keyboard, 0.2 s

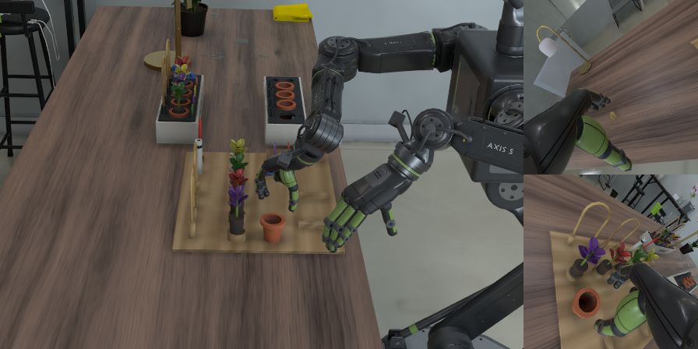R 62 909 1516, 1 100 1, -75 0 67, 67, tips 15 6 124, 24 87 125, 6 88 125, -10 40 66, -21 39 59. L 191 751 1143, 0 100 0, 96 0 28, 96, tips 15 12 123, 21 -106 124, 4 -106 125, -13 -107 122, -28 -104 102. Base. Camera 1008, 1 49 87, 100 -3 0

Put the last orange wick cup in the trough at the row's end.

R> a8 f8 s16
